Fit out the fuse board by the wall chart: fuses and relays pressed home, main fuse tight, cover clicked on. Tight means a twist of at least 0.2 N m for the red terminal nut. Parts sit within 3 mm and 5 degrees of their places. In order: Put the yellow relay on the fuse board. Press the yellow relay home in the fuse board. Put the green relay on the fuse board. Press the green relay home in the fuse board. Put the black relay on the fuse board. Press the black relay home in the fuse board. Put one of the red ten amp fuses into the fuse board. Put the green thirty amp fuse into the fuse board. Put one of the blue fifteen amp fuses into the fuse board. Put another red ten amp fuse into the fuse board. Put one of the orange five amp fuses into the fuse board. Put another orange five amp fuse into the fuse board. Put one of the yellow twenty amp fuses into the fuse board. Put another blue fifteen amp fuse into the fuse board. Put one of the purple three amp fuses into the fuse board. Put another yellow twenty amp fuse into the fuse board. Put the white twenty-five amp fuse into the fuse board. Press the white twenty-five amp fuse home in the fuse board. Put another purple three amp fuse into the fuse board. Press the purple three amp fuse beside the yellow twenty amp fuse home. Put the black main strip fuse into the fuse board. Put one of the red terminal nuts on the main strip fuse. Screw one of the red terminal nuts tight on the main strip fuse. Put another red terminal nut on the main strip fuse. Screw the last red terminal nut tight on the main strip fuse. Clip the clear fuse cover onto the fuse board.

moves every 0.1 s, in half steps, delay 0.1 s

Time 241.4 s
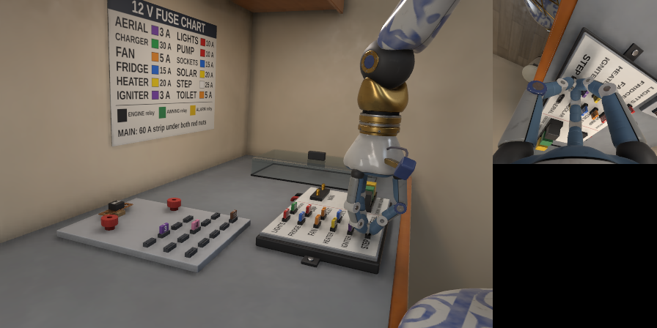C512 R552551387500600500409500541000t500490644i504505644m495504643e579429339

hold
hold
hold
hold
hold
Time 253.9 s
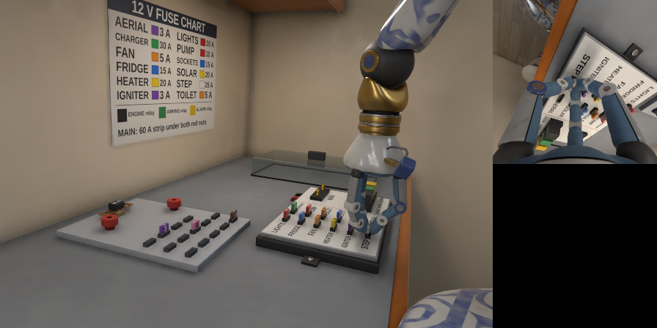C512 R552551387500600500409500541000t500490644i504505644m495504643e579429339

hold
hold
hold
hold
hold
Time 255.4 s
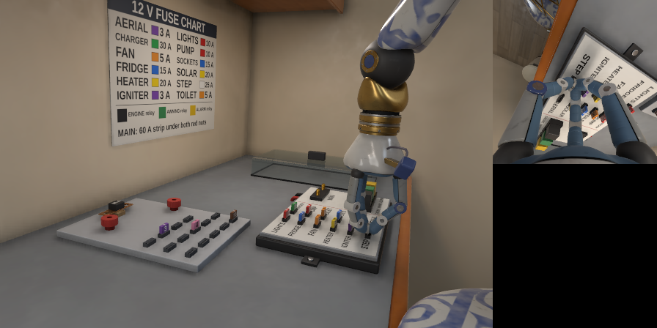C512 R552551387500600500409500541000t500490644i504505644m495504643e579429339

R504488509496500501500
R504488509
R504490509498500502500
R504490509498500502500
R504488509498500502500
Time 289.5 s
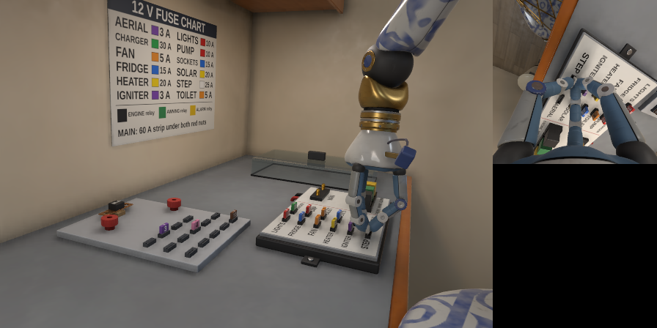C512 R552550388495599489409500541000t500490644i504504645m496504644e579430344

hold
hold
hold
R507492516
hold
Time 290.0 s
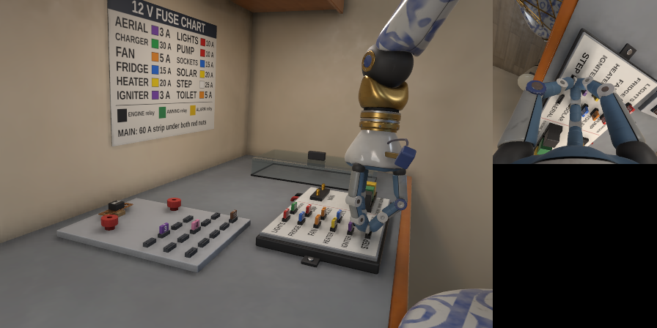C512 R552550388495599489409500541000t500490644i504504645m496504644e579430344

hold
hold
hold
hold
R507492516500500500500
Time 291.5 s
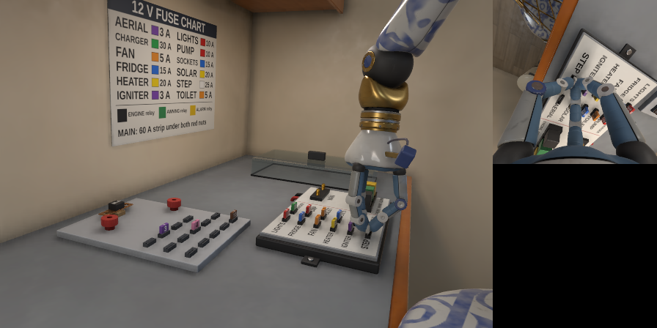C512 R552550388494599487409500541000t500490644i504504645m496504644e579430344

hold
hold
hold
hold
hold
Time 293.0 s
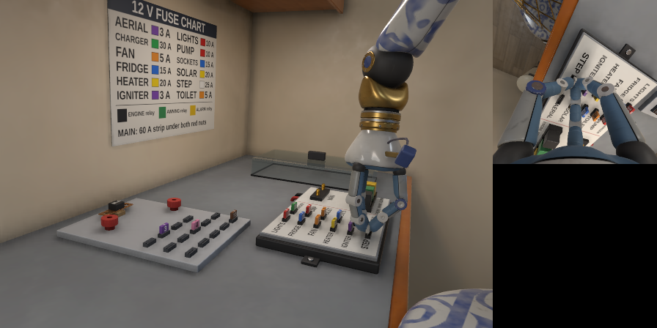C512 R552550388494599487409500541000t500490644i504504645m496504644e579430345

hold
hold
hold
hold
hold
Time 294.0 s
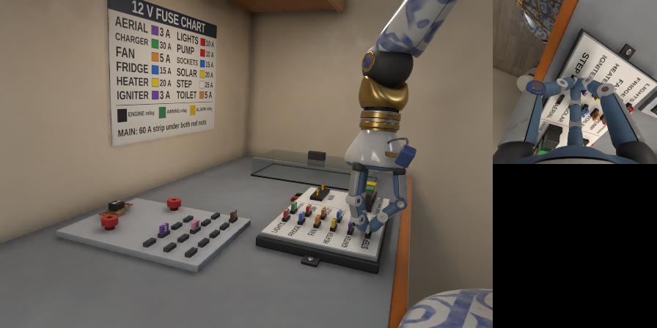C512 R552550388494599487409500541000t500490644i504504645m496504644e579430345

hold
hold
R507492516
hold
hold
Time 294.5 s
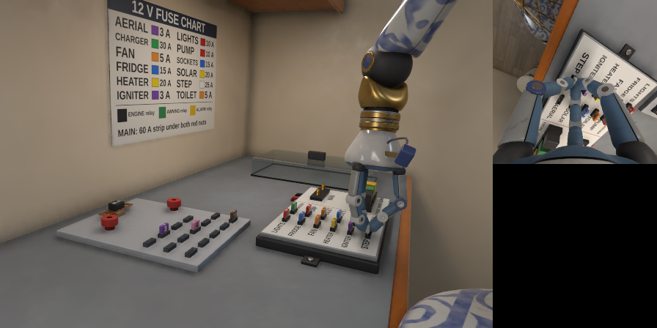C512 R552550388494599486409501541000t500490644i505504645m496504644e579430345

hold
R507492516502500502500
hold
hold
hold
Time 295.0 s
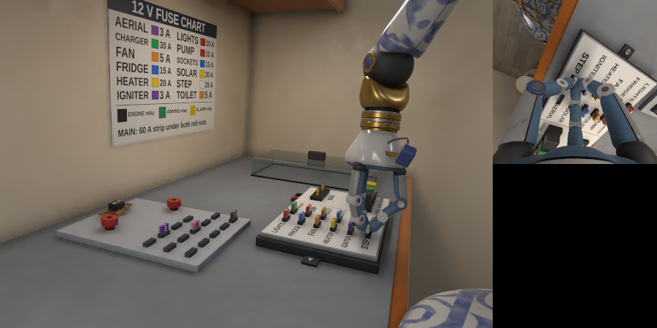C512 R552550388493599486409500542000t500490644i505504645m496504644e579430345

hold
hold
hold
hold
hold
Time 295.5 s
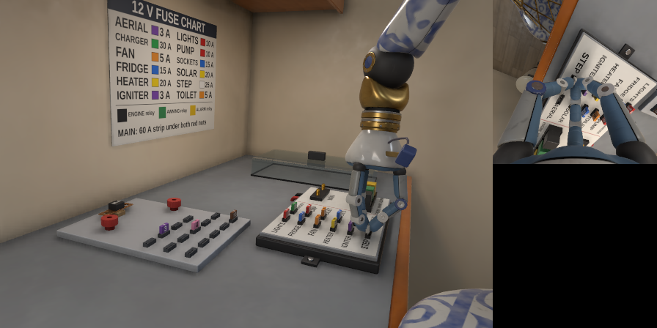C512 R552550388494599486409500542000t500490644i505504645m496504644e579430345

hold
hold
R507492516500500500500
hold
hold
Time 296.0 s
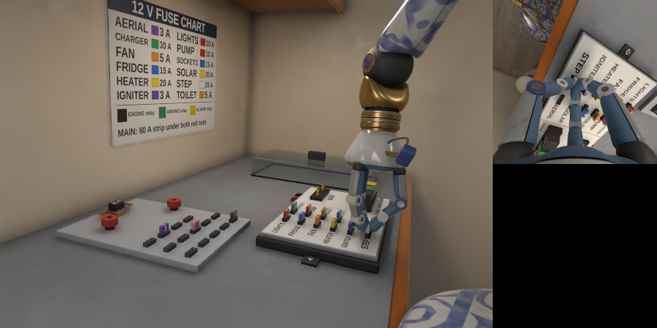C512 R552550388494599485409500542000t500490644i505504645m496504644e579430345

hold
hold
hold
hold
hold
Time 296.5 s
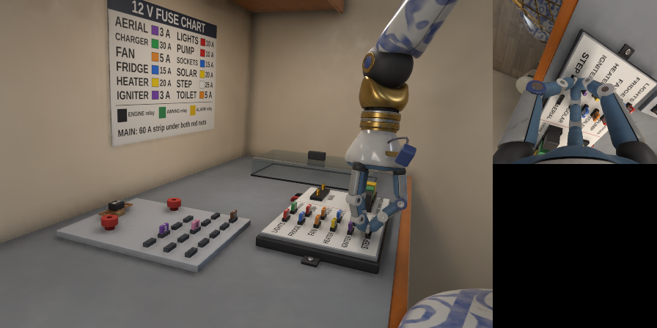C512 R552550388494599485409500542000t500490644i505504645m496504644e579430346

hold
hold
hold
hold
hold
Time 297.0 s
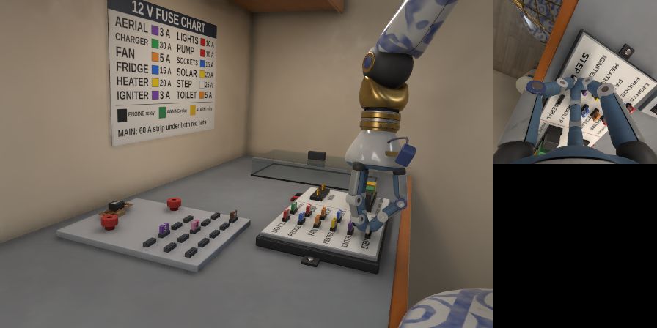C512 R552550388494599485409500542000t500490644i505504645m496504644e579430346

hold
hold
hold
hold
hold
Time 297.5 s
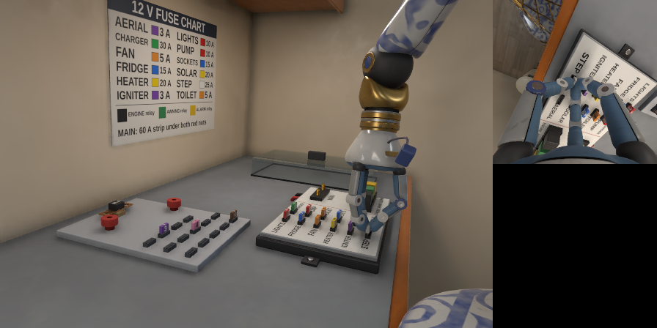C512 R552550388494599485409500542000t500490644i505504645m496504644e579430346

R507492516500500500500
hold
hold
hold
hold
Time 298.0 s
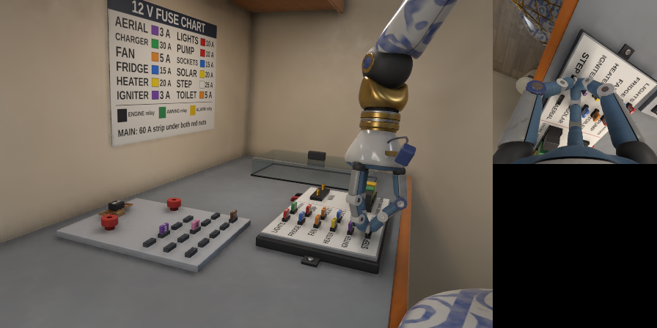C512 R552550388494599484409501542000t500490644i505504645m496504644e579431346

hold
hold
hold
hold
hold
R507492516502500502500
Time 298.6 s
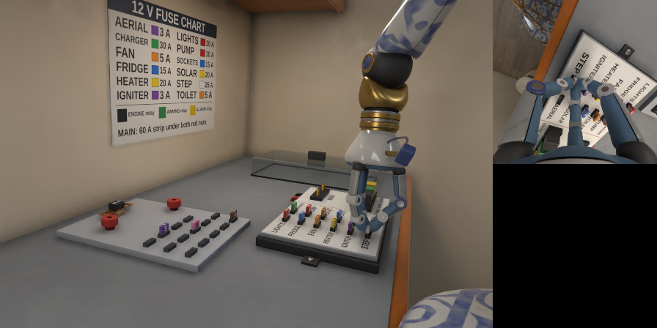C512 R552550388494599484409501542000t500490644i505504645m496504644e579431346

hold
hold
hold
hold
hold
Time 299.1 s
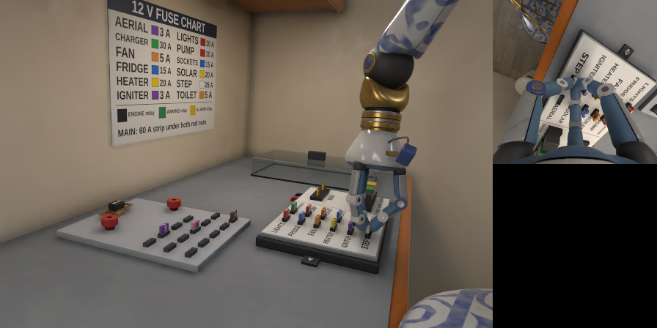C512 R552550388493598484409500542000t500490644i505504645m496504644e579431346

hold
hold
R507492516500500500500
hold
hold
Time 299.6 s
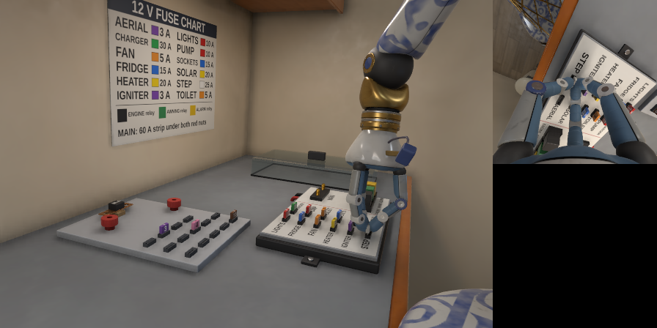C512 R552550388493598483409500542000t500490644i505504645m496504644e579431346

hold
hold
hold
hold
hold
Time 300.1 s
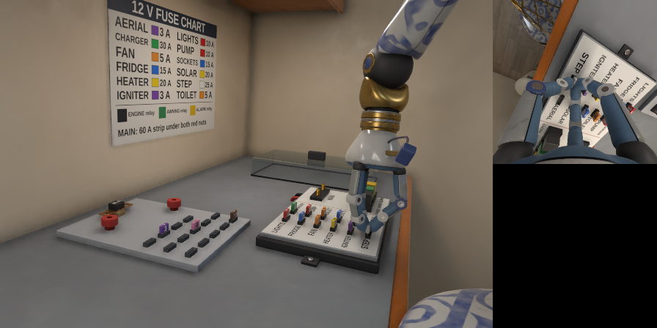C512 R552550388493598483409500542000t500490644i505504645m496504644e579431346

hold
hold
hold
hold
hold
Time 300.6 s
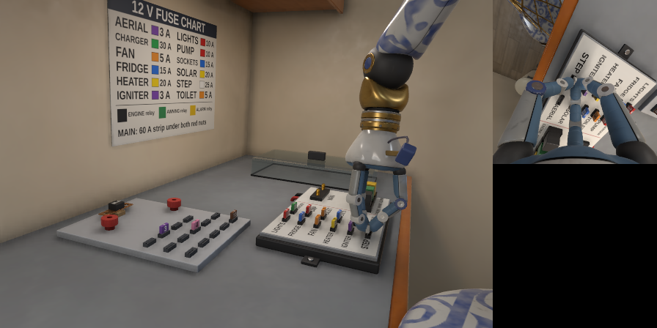C512 R552550389493598483409500542000t500490644i505504645m496504644e579431346

hold
hold
hold
hold
hold
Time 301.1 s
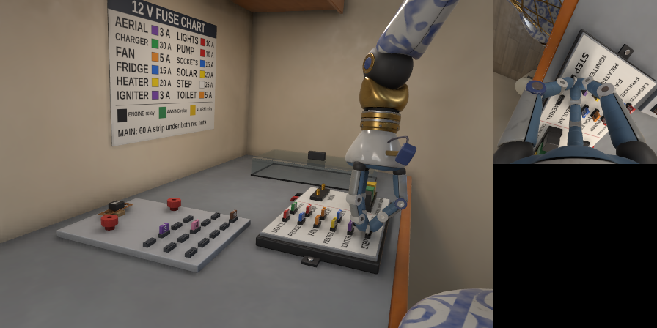C512 R552550389493598483409500542000t500490644i505504645m496504644e579431346

hold
hold
hold
R507492516500500500500
hold
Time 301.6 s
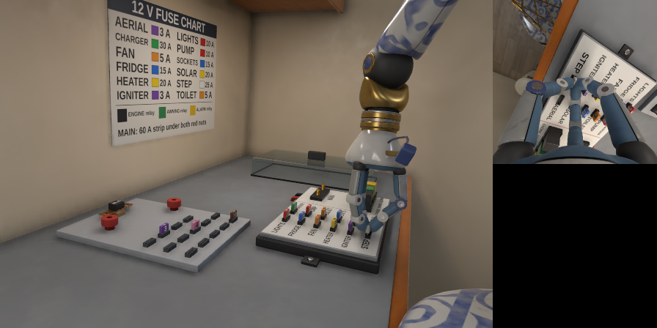C512 R552550389493598483409500542000t500490644i504504645m496504644e579431347

hold
hold
hold
hold
hold
hold
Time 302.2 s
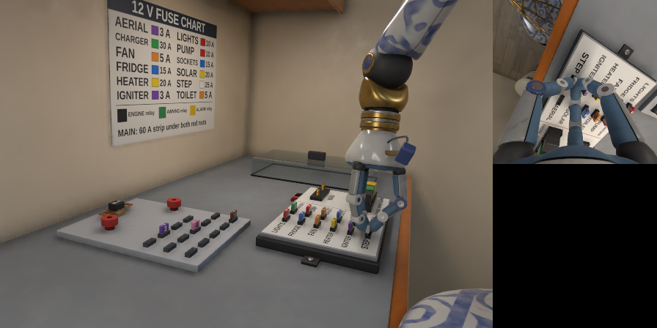C512 R552550389493598482409501542000t500490644i505504645m496504644e579431347

hold
hold
hold
hold
R507492516502500502500
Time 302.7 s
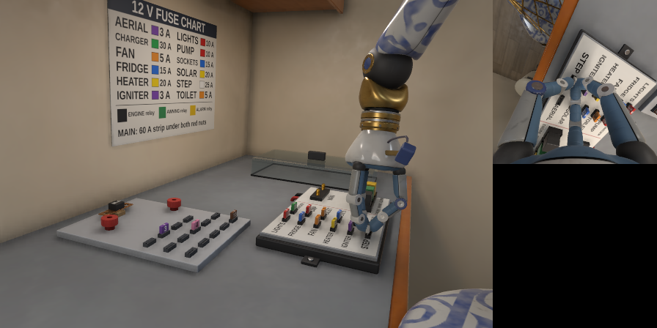C512 R552550389493598482409501542000t500490644i505504645m496504644e579431347

hold
hold
hold
hold
hold
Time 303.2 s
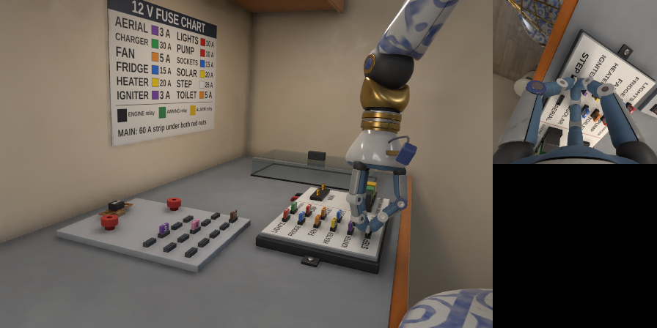C512 R552550389492598482409500542000t500490644i505504645m496504644e579431347

hold
R507492516500500500500
hold
hold
hold
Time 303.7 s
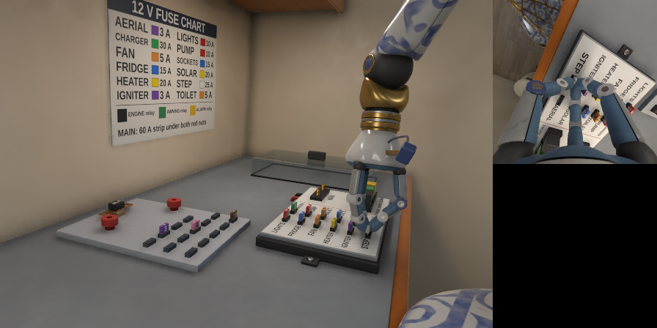C512 R552550389492598481409500542000t500490644i505504645m496504644e579431347

hold
Ri462476454
hold
hold
hold
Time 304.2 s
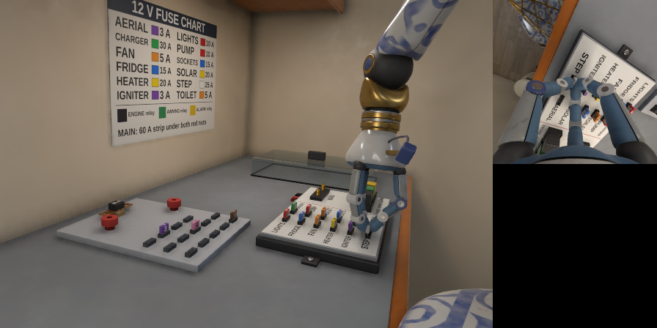C512 R552550389492598481409500542000t500490644i505504645m496504644e579431347

hold
hold
hold
hold
hold
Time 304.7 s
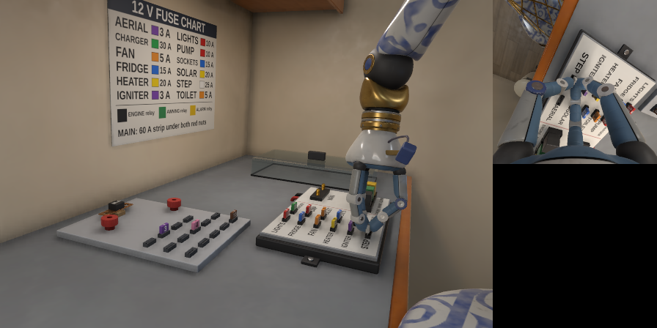C512 R552550389492598481409500542000t500490644i505504645m496504644e579431347

hold
hold
hold
hold
hold
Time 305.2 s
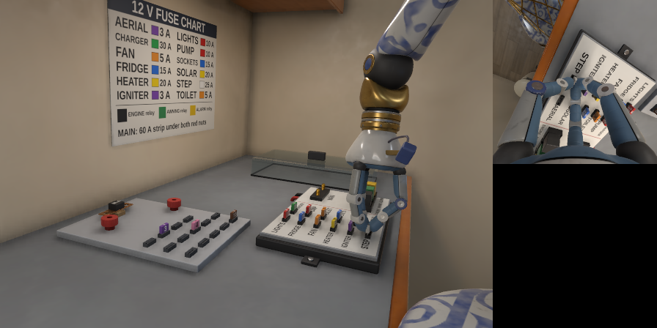C512 R552550389492598481409500542000t500490644i505504645m496504644e579431347

R507490516500500500500
hold
hold
hold
hold
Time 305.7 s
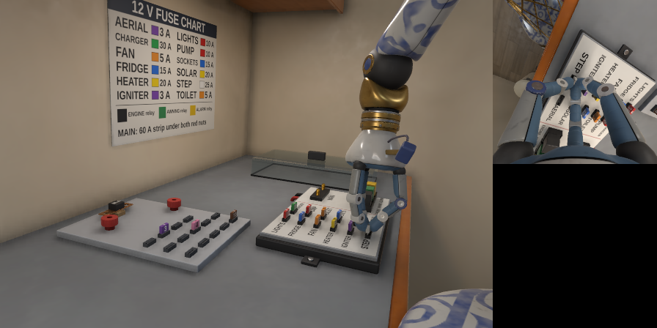C512 R552550389492598481409501542000t500490644i505504645m496504644e579431348

R507492516
hold
hold
hold
hold
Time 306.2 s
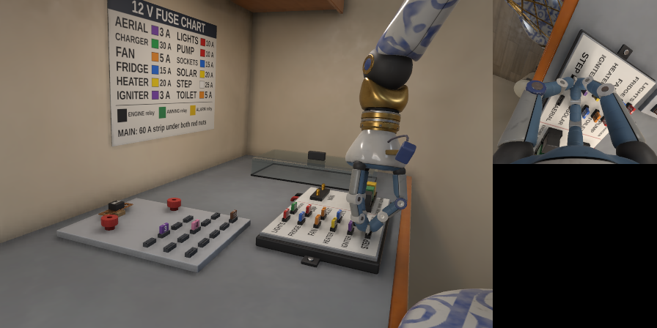C512 R552550389492598481409501542000t500490644i505504645m496504643e579431348

hold
R506492518
hold
hold
hold
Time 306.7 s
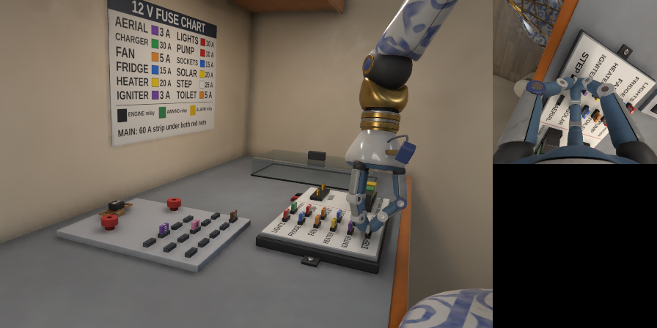C512 R552550389492598480409501542000t500489644i505504645m496504643e579431348

R507494516502500502500
hold
hold
hold
hold
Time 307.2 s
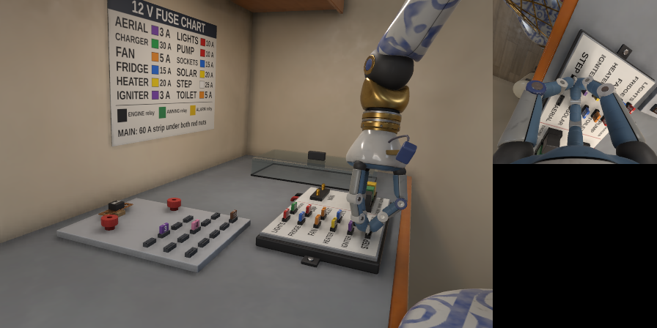C512 R552550389491598480409500542000t500490644i505504645m496504643e579431348

hold
hold
hold
hold
hold
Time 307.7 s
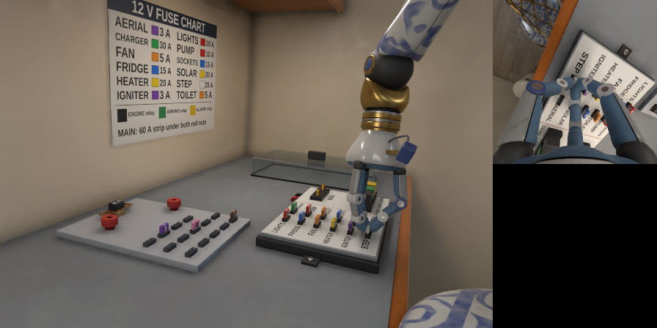C512 R552550389491598480409500542000t500490644i505504645m496504643e579431348

R506492518500500500500
hold
hold
hold
hold
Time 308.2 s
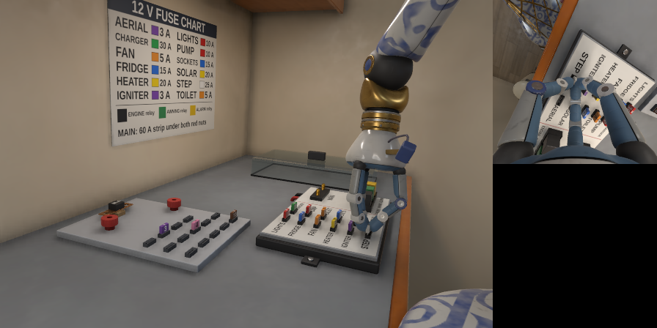C512 R552550389491597479409500542000t500489644i505504645m496504643e579431349

hold
hold
hold
hold
hold
hold
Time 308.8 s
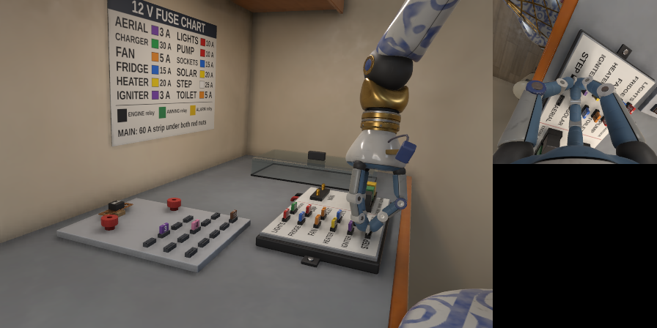C512 R552550389491597479409500542000t500489644i505504645m496504643e579431349

hold
hold
hold
hold
hold
hold
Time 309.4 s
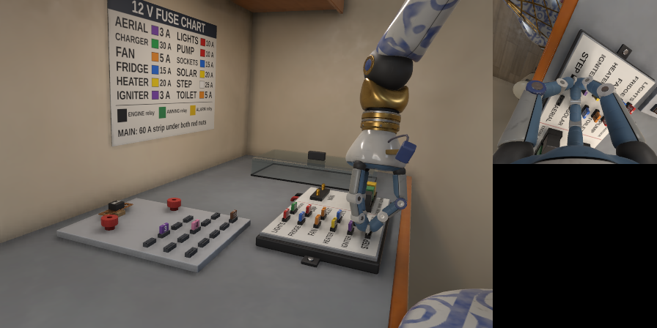C512 R552550389491597479409500542000t500489644i505504645m496504643e579431349

hold
hold
hold
R507492516500500500500
hold
hold
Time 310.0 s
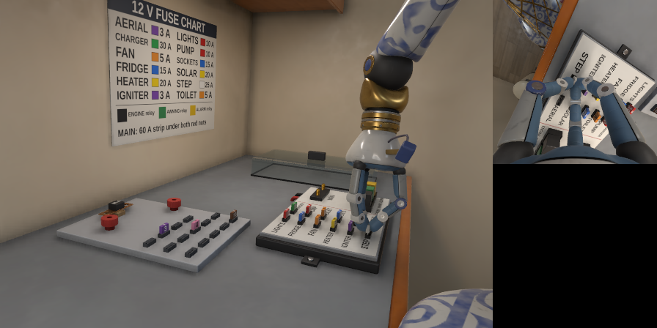C512 R552550389491597479409501542000t500489644i505504645m496504643e579432349

hold
hold
hold
hold
hold
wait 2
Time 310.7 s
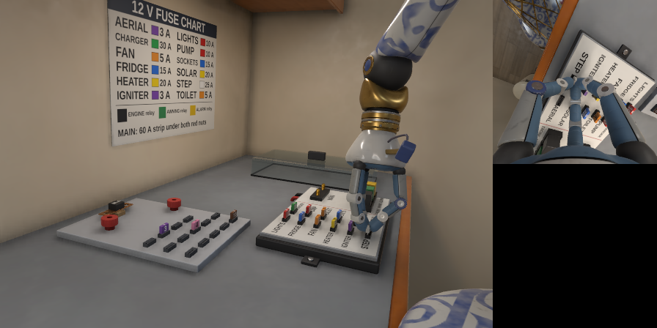C512 R552550389491597479409501542000t500490644i505504645m496504643e579432349

hold
hold
R507492516502498502500
hold
R507492516502500500500
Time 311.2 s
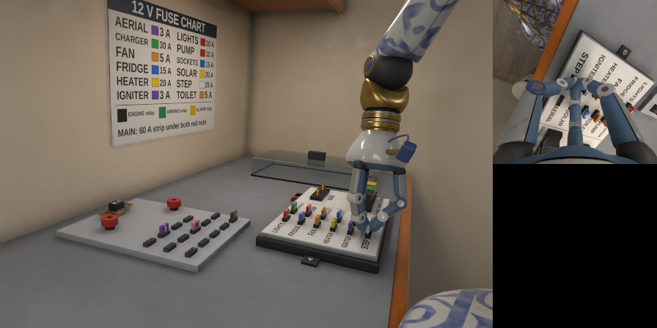C512 R552550389490597478409500541000t500490644i505504645m496504643e579432349

hold
hold
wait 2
R507492516500500500500
hold
hold
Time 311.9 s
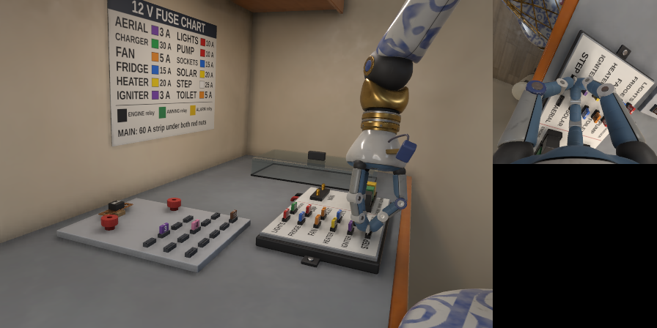C512 R552550389490597478409500541000t500490644i505504645m496504643e579432349

hold
hold
hold
R506492518
hold
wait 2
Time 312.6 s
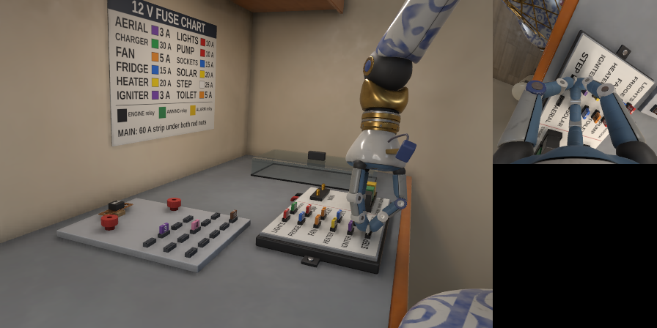C512 R552550389490597477409501541000t500489644i505504645m496504643e579432350

hold
hold
hold
hold
hold
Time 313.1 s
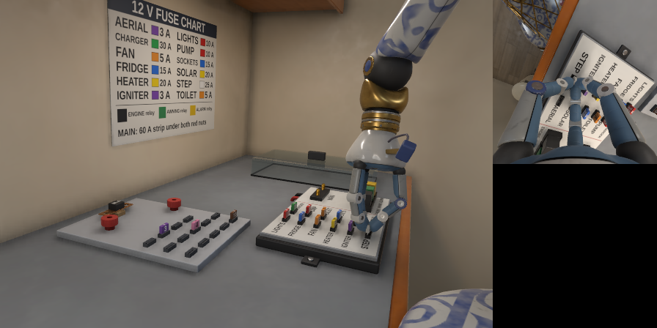C512 R552550389490597477409501541000t500489644i505504645m496504643e579432350

hold
hold
hold
hold
hold
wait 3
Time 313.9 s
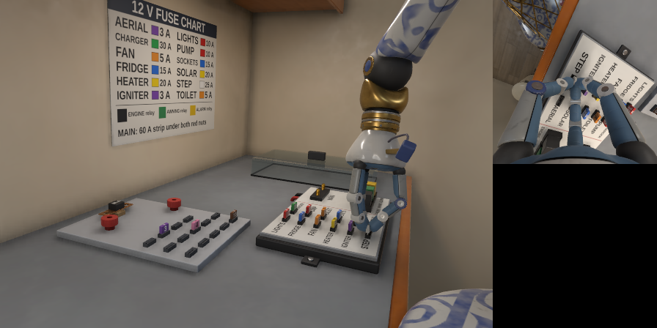C512 R552550389490597477409501541000t500489644i505504645m496504643e579432350

R506492518500500500500
hold
hold
hold
hold
hold
